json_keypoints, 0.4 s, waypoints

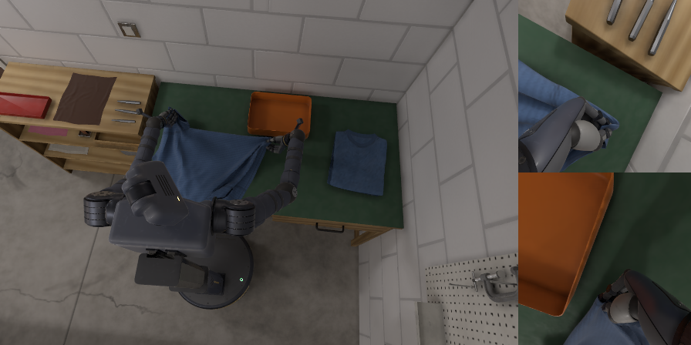R 595 -309 889, 29 89 -35, -11 -33 -94, 0, tips 11 49 121, 22 48 125, 3 52 128, -13 47 122, -27 49 110. L 734 223 898, 90 -35 -27, 13 -37 92, 0, tips 17 -46 123, 22 -56 127, 4 -46 125, -13 -47 121, -27 -49 110. Base. Camera -160 -303 2361, 36 2 -93, 6 -100 0
{"right": {"points": [560.2, -416.3, 931.5, 595.8, -306.0, 898.8, 593.5, -312.6, 880.1], "thumb": [10.5, 49.3, 121.0], "index": [21.9, 47.6, 124.8], "middle": [2.8, 52.3, 127.9], "ring": [-12.8, 47.2, 122.2], "little": [-27.1, 49.1, 109.5]}, "left": {"points": [626.4, 265.1, 929.7, 735.5, 219.5, 907.1, 733.0, 226.9, 888.7], "thumb": [16.9, -46.0, 122.5], "index": [22.5, -56.0, 127.2], "middle": [3.8, -46.0, 124.9], "ring": [-12.9, -46.9, 121.4], "little": [-27.0, -48.8, 109.6]}, "base": [0.0, 0.0, 0.000]}

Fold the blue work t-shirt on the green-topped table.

{"right": {"points": [571.7, -430.2, 911.9, 607.9, -320.8, 876.8, 605.6, -328.0, 857.9], "thumb": [20.8, 83.0, 99.0], "index": [17.2, 23.5, 111.1], "middle": [5.8, 34.4, 118.0], "ring": [-12.8, 47.4, 122.0], "little": [-27.5, 49.5, 109.5]}, "left": {"points": [635.0, 265.1, 908.5, 744.0, 220.7, 883.1, 740.8, 227.9, 864.8], "thumb": [22.1, -82.8, 97.1], "index": [17.9, -22.9, 110.9], "middle": [5.5, -34.3, 117.4], "ring": [-12.9, -47.0, 121.5]}}
